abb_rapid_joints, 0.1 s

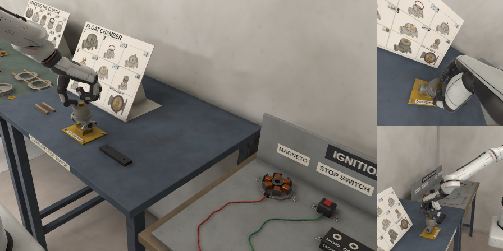R joints -40 6 112 -57 56 66, 544 275 111, -1 0 -100, 96 -29 -1, 8, tips 24 46 155, 25 88 156, 9 62 105, -14 57 93, -30 56 84. Torso joints 474. Camera -61 -750 717, 64 57 -51, 68 -73 4
MoveAbsJ [-39.7,6.2,111.8,-56.7,56.5,66.5], vmax, fine, tool0;
g_MoveTo 7.8;
Set_thumb [24.4,45.7,154.7];
Set_index [25.2,87.7,156.4];
Set_middle [8.6,61.9,105.1];
Set_ring [-13.8,57.5,93.5];
Set_little [-30.3,55.9,84.3];
Set_torso [474.0];

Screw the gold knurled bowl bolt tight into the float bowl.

MoveAbsJ [-40.0,6.3,111.9,-57.2,56.6,66.9], vmax, fine, tool0;
g_MoveTo 3.2;
Set_thumb [24.4,49.7,154.7];
Set_index [25.2,83.7,156.4];
Set_middle [8.4,62.0,104.9];
Set_ring [-13.8,57.4,93.1];
Set_little [-29.7,56.0,83.5];
